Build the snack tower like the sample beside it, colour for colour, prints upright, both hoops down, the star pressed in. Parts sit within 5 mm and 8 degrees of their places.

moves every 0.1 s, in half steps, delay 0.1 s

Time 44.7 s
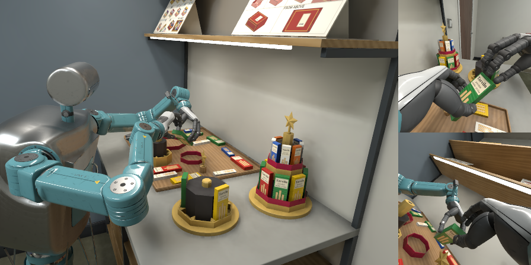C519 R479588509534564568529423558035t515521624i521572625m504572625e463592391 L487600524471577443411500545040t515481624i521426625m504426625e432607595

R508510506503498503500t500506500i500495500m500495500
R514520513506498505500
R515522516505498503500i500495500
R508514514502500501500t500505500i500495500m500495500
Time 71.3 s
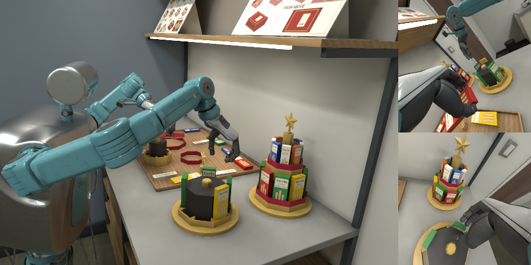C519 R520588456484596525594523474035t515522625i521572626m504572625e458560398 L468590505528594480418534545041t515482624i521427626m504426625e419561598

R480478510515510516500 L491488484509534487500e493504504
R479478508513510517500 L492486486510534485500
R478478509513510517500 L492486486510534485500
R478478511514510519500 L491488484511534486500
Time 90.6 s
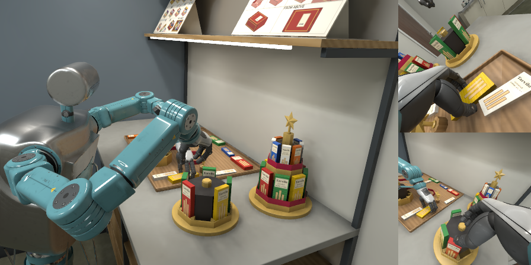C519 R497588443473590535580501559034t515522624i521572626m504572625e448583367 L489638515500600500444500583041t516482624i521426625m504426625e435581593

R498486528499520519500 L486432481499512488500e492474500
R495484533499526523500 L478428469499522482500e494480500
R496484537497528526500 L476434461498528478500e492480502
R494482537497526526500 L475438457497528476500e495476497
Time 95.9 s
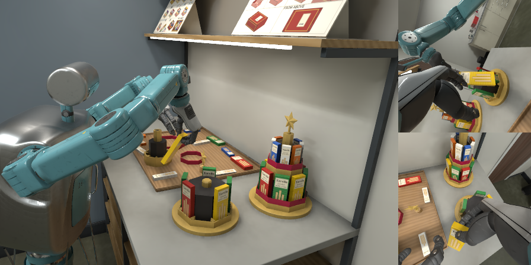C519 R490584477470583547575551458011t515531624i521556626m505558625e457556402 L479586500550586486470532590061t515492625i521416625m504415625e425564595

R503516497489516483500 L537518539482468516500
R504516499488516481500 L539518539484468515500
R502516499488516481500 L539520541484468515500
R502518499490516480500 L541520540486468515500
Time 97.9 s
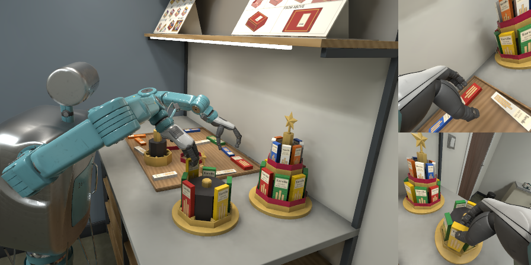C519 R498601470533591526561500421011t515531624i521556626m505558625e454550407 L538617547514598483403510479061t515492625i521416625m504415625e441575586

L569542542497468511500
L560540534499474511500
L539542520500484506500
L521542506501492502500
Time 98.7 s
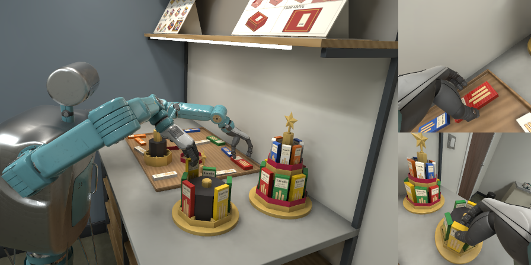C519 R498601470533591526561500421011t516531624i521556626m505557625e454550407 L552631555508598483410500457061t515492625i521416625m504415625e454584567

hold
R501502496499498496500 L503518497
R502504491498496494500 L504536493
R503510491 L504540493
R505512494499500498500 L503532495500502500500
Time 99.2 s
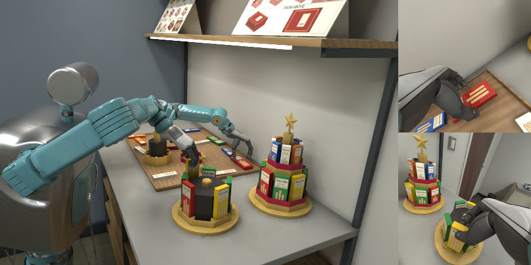C519 R498601469535590526562498422011t516531624i521556626m505557625e454551406 L553634554508598483410500457061t515492625i521416625m504415625e455586566

R501510498 L503518497
L501508498
L499504498
hold
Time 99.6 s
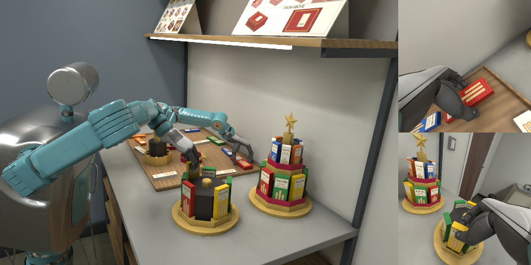C519 R499603468536590525562497422011t516531624i521556626m505557625e455551406 L553638554508598483409500458061t515492625i521416625m504416625e455588565

hold
R502504499 Lt500496500i500505500m500505501
R504508499500498500500
R504514499t501512497m499497499 Lt500496500i500505500m500505500
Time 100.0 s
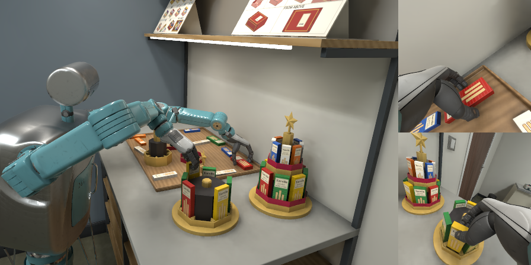C519 R499604468535590525562498422011t516531624i521556626m505557625e455552405 L553638554509598483409501458058t515490625i521418625m504416625e455588565

R501516498 Lt500496500i500505500m500505500
R500512500 Lt500496500i500505500m500505500
Lt500496500i500505500m500505500
Lt500496500i500505500m500505500
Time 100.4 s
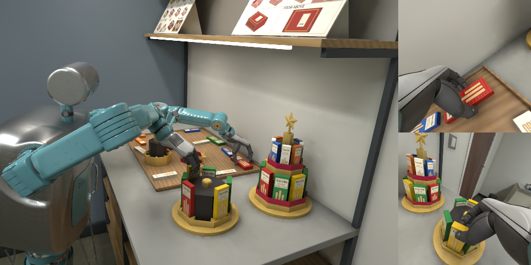C519 R499606468535590526563497422011t515531624i521557626m503557625e456553405 L553638554509598483409501458048t515486625i521424625m504421625e455588565

Lt500496500i500505500m500505500
Lt500501500i500501500m500505500
R500504500 Lm500505500
R502510499499500502500 Lm500505500
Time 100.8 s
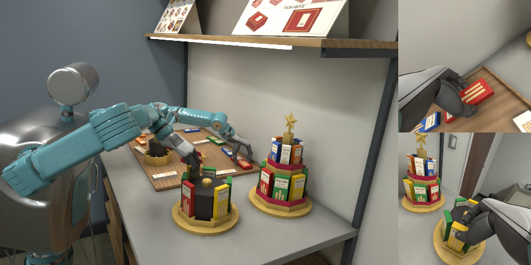C519 R499606468535590526563497422011t515531624i521557626m503557625e456553405 L553638554509598483409501458044t515485625i521426626m504425625e455588565

R503516497 Lt500498500i500501500m500499500
R503518497501502502500 Lt500493499i500504499m500499500
R503514497502502501500 Lt500489499i500506499m500501500
Lt500487498i500507499m500503500
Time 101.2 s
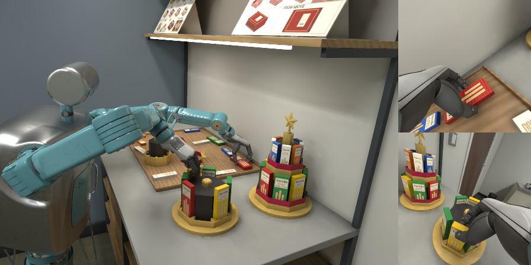C519 R500610468534590525562498422011t515531624i521557626m503557625e457554405 L553638554508598483409500458043t515484625i521427625m504426625e455588565

hold
Lt501489498i499508498m500504499
hold
Rt500508498i500494498m500498499 L498500501e500490500
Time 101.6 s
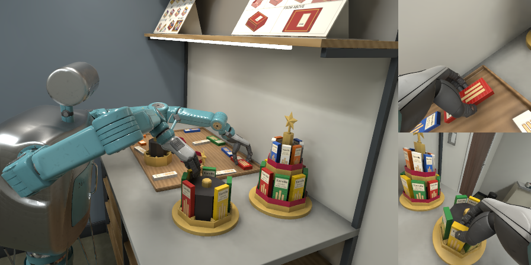C519 R500610467534590526562499422011t515531624i521557626m503557625e457555405 L553638554508598483409500458041t515483624i521428625m504427625e455588565

R500500500t500503499i500498499m500499499 L493478506500502500500
R500498500t500499500i500501500m500501500 L489452512499506496500
Rt500499500i500501500m500501500 L478442519499516490500
R500496500t500498500i500502500m500502500 L469448522502528485500
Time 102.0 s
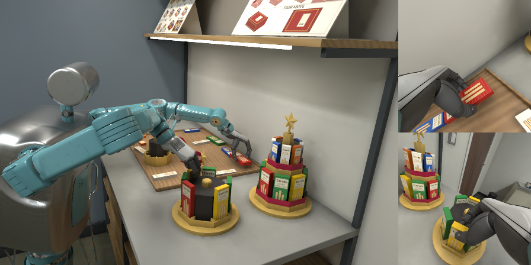C519 R500610467534590526562499422013t515529624i521558626m503558625e457555405 L552632555510598482408502461040t515483624i521428625m504427625e454585568

R500494500t500498500i500502500m500503500 L463458523501534483500
R500486500t500495500i500507500m500507500 L463464521501534483500
R500468500500498500500t500490500i500513500m500512500 L462470520503534482500
R498448501500496500500t500493500e484476494 L461472518503534480500
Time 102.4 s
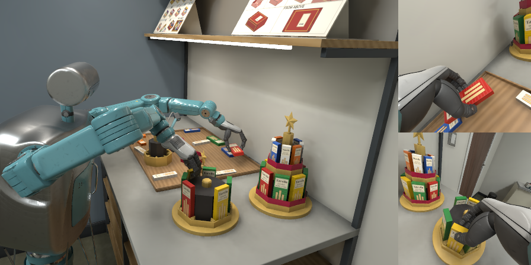C519 R500608467534590526562499422022t515526625i521562626m503563625e456554405 L545623560518597481402514483040t515483624i521428625m504427625e444582584

R494446500498486499500t500497500m501507500e479472485 L458472514503536482500
R492454500493474498500 L457472509503536482500
R491466498491466497500 L453472497505534482500
R491478498493464496500 L451472489506534484500
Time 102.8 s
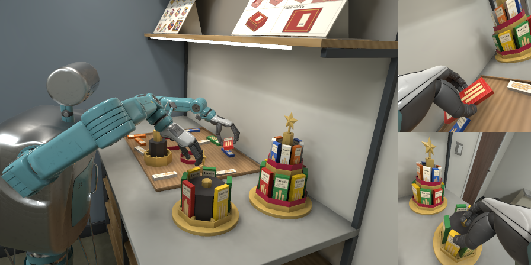C519 R498597468531591527572496431036t515521625i521572626m504572625e453550401 L536617562526594478404528509040t515483624i521428625m504427625e433584595

R489486499493464496500 L449468482504536484500
R489488499494462495500 L445468475504536484500
R489490499494462495500 L442470467506536484500e459504525
R491492497494464495500e488508458 L440470459506536484500e464500521
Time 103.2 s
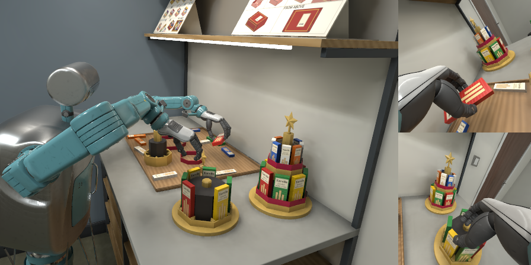C519 R496594468527591531588490453036t515521625i521572626m504572625e451550393 L525611558531591474414539533040t515483624i521428625m504427625e424587602

R491492498494464495500e488510460 L438468454506536484500
R489490499496464495500e488512460 L435466450506536484500
R489492499496462495500e488516458 L434470445506536486500
R491492498496462495500 L434470438504536486500
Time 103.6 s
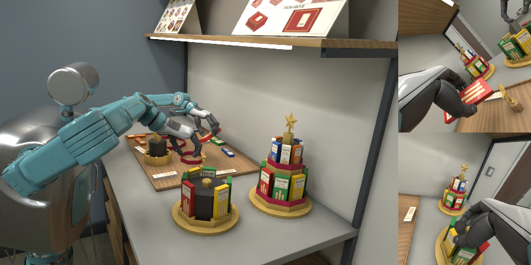C519 R494592467521592534597485478036t515521625i521572626m504572625e448553385 L512604548536589470431546556040t515483624i521428625m504427625e416587606

R489492499498464494500 L431468437504536486500
R489490499498464494500 L433468436506536484500
R489490499498464494500 L438472437506536484500
R489492499498464494500 L442476438506536484500
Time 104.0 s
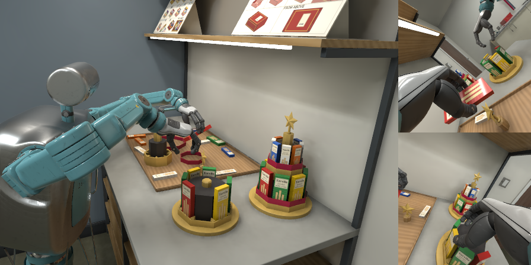C519 R491590467516592537598481505036t515521625i521572626m504572625e446557377 L498597534537586464454551573040t515483624i521428625m504427625e413587607

R491492498500462494500 L445480439506536486500
R491492498500462494500 L449482442508536485500
R489492499500464492500e489518476 L455486447508536483500
R489492499502464491500e487516477 L458488450506536484500
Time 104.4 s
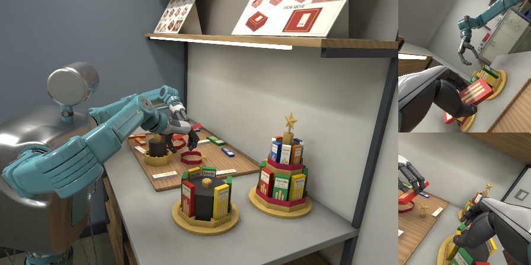C519 R489589467510591540592476531036t515521625i521572626m504572625e444562370 L486593522537583459480550584040t515483624i521428625m504427625e414587607

R489492499502464491500 L464492454506536484500e524496489
R491492498502464493500 L468496455508536483500
R491490498502464491500 L472498456508536483500
R489490499503462491500 L475500459506536486500
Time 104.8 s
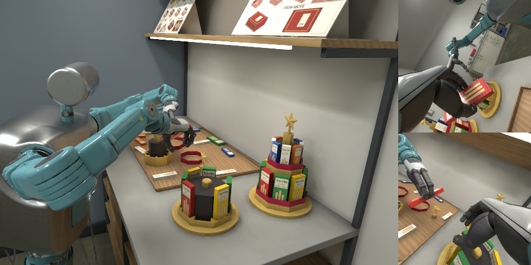C519 R487587467505590543579471554036t515521625i521572626m504572625e442566366 L479591512536581454509546588040t515483624i521428625m504427625e419587604

R489492499503462491500 L479502463506534484500
R491492498503464491500 L483504463506534484500
R491492498505464490500 L485508465508534483500
R491492498505464490500 L488510468508536483500
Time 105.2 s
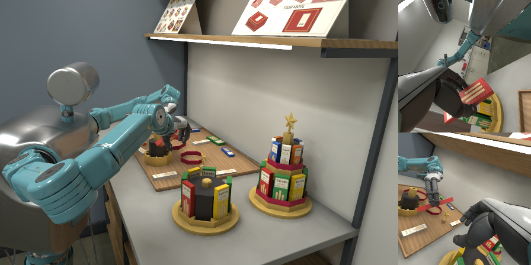C519 R484585467499589545560464571036t515521625i521572626m504572625e442571364 L474592504533579448536540584040t515483624i521428625m504427625e427588600

R489492499505464488500 L491512469505536482500e536502473
R489492499505464488500 L493512471505534482500
R489492499507464488500 L496514472505534482500
R489492499509464489500e516522512 L496516472505534482500
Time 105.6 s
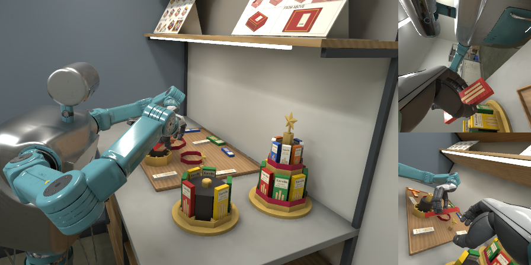C519 R482583467494587548537457583036t515521625i521572626m504572625e445578365 L472594497530577444561530573040t515483624i521428625m504427625e435589594

R489492499507466489500 L496516472505534482500
R489490499507466488500 L496514472504532480500
R489492499509466487500 L496516472504532480500
R492494500509466487500 L496516474504532480500
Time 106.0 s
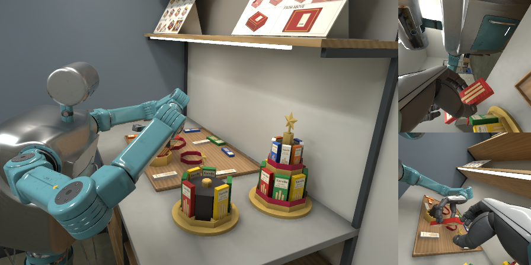C519 R479581467489585551511450586036t515521625i521572626m504572625e448582367 L471597491526575439581517556040t515483624i521428625m504427625e443590586

R490496501509466487500 L496514474503530480500
R488496503509466487500 L498512478501528481500
R489500505509470489500 L496510480502524485500
R490508509507474489500 L497508484502518487500e513492480
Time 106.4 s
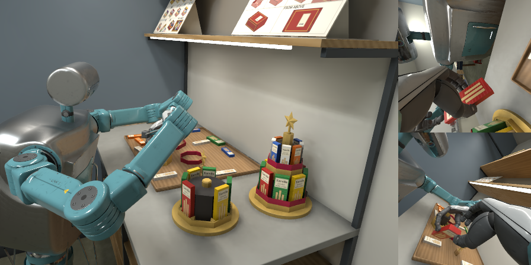C519 R477580467484583553485445582036t515521625i521572626m504572625e453587372 L470600486523572435593505538040t515483624i521428625m504427625e448592579

R490522515505482494500 L499506490
R488530522503490497500e507512508
R492522517 L500500500500500500500
R498508507
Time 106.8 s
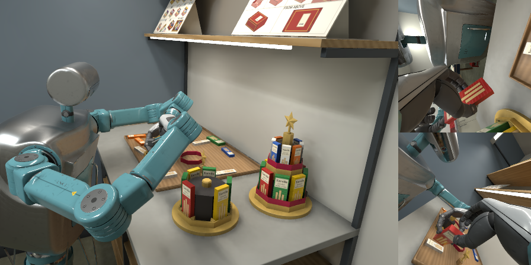C519 R475584471482582554474442578036t515521625i521572626m504572625e455591376 L470601484522572434595500532040t515483624i521428625m504427625e450591576

hold
hold
hold
R499516504502498499500t500506500i500493500m500495500
R497528511503496497500
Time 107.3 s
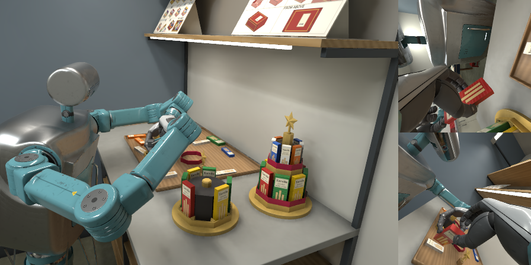C519 R475585471482582554474443578036t515521625i521572626m504572625e455591376 L470601484522572434595500532040t515483624i521428625m504427625e450591576

R498526513503496497500t500506500i500493499m500495500
R497516511t500505500i500492499m500495500
R497508505t500505500m500495500
Rt500505500i500495500m500495500
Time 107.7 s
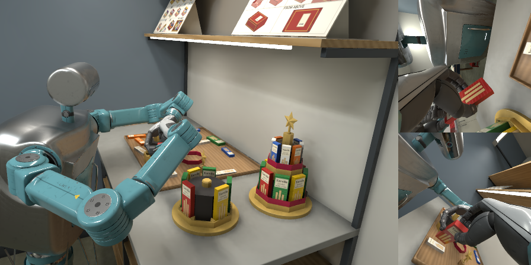C519 R474589473482581556471441576022t515528625i521564625m504566625e456594377 L470601484522572434595500532040t515483624i521428625m504427625e450591576

Rt500505500i500495500m500495500
Rt500503500i500501500m500495500
Rt500500499i500501500m500495500
Rm500497500
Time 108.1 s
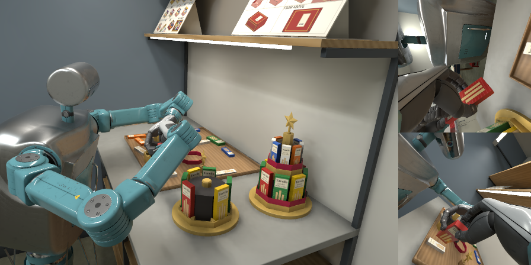C519 R474590473482581556471441576014t515531625i521560626m504560626e456594377 L470601484522572434595500532041t515483624i521428625m504427625e450591576

Rt500506498i500495499m500499499
Rt501511497i499492498m500499498
Rt501514497i499491498m500497498
Lt500494500i500504500m500502500
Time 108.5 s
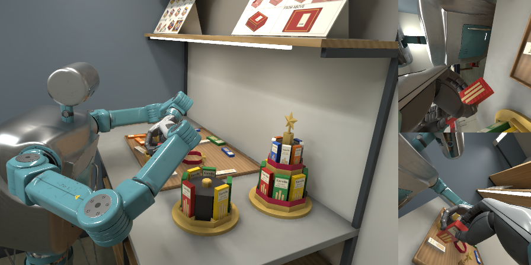C519 R474590473482581556471441576012t515532624i521559625m504560625e456594377 L470601484522572434595500532041t515483624i521428625m504427625e450591576

L500498500t500499500i500501500m500501500
R500498500t501511497i500492497 Lt500501500i500499500m500499500
R500496500m500496498 L500496500t500501500i500498500m500498500
R508490498498502501500 L498492507t500502500i500498500m500497500
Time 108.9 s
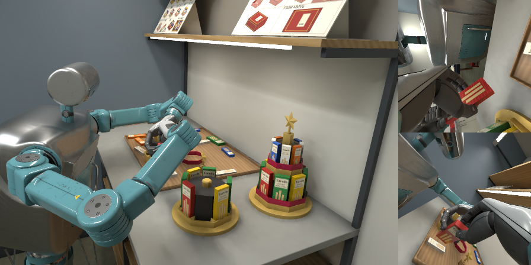C519 R474589473482581556471441576011t515533624i521559626m504560625e456594377 L470601484522572434595500532043t515485624i521427625m504427625e450591576

R519478494495506504500 L495482518t500502500i500497500m500497500
R534474501490514507500 L491474528t500508500i500491500m500491500
R546478516484522509500 L489468533t500507500i500491500
R554488528480526510500 L489468533t500504500i500493500m500493500
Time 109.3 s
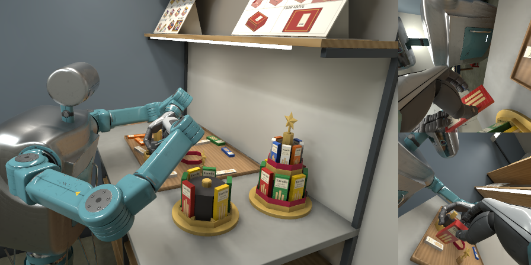C519 R478586473482583553477444579011t515533624i522559626m504559625e457591378 L469598487522572434595500532051t515488624i521423625m504422625e449590578

R558492535478530511500e512450534 L490468530
R558494535478532511500e511448538 L491470526t500499500
R556494535479532508500e510452541 L492474523i500499500
R556498534479530506500e509456545 L494482516
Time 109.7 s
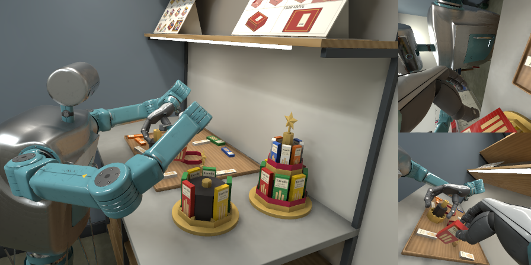C519 R490584479485589543498456590011t515533624i522559626m504559625e460581386 L467591493522572434595500532061t515492624i521416625m504415625e446587581

R557498529479532506500e507456546
R555496523481532506500e502458541
R555496517480534504500 L500500500
R555496511480534504500
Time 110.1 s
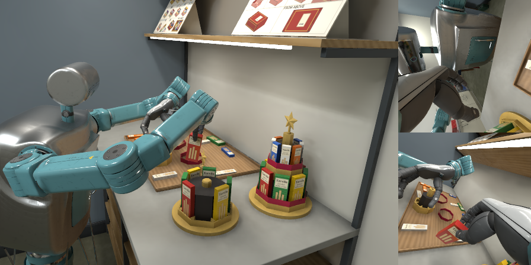C519 R502584485488594533521470593011t515533624i522559626m504559625e462572395 L466589495522572434595500532061t515491624i521415625m504415625e445586582

R553498503482534503500
R550498494482532501500
R550496485481534499500
R550496479483534499500
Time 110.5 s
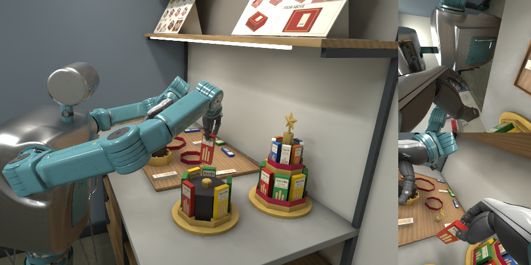C519 R513583485492597521544484588011t515533624i522559626m504559625e461565404 L466589496522572434595500532061t515491624i521415625m504415625e445586582

R550498471483534499500
R548498465483534499500
R546500464482534497500
R537502464484530496500e492478517
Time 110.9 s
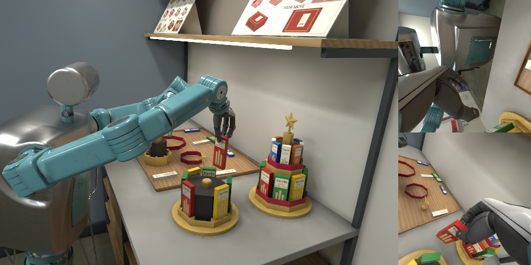C519 R524583479496599510564495576011t515533624i522559626m504559625e460560410 L466589496522572434595500532061t515491624i521415625m504415625e445586582

R529506462486526496500
R513508465491520497500
R493518469495512497500
R484516480
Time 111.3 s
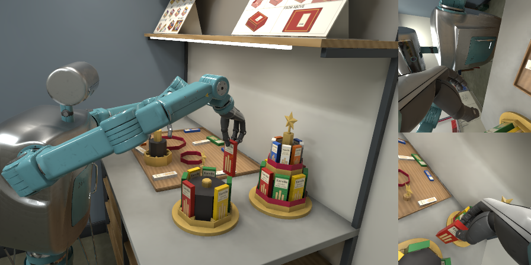C519 R530584471500600501578500563011t515533624i522559626m504559625e459557411 L466589496522572434595500532061t515491624i521415625m504415625e445586582

R488508489
hold
L500500500
hold
